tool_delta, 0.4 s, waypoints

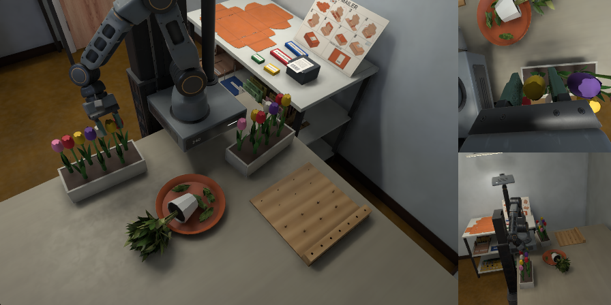R -351 803 757, 35 83 -44, -79 1 -61, 46. Base. Camera 1058, 4 77 64, 100 -5 0

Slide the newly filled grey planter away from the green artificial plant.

R522500468500500500500 B500500500
